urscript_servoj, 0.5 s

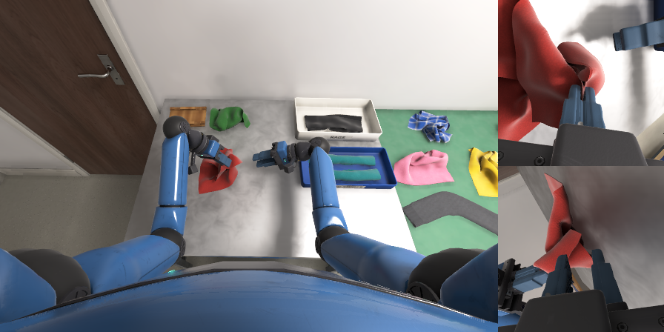R joints 2 14 78 62 -89 16, 533 -35 66, 6 89 -46, -26 -43 -86, 26. L joints -1 13 100 36 -108 -10, 504 81 102, 0 -56 -83, -42 -75 51, 3. Torso joints 727. Base. Head 0 60. Camera 97 0 786, 50 0 -87, 0 -100 0
servoj([0.0375, 0.2365, 1.3635, 1.0906, -1.5545, 0.2721]) # right
rq_move(185) # right
servoj([-0.0240, 0.2268, 1.7505, 0.6300, -1.8908, -0.1773]) # left
rq_move(246) # left
set_torso([0.727])
set_base([0.000, 0.000, 0.0000])
set_head([-0.0009, 1.0503])

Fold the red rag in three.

servoj([0.0441, 0.1085, 1.5219, 1.1315, -1.4203, 0.6049]) # right
servoj([-0.0239, 0.2305, 1.7635, 0.6336, -1.9043, -0.1669]) # left
rq_move(238) # left
set_base([0.000, 0.000, 0.0003])
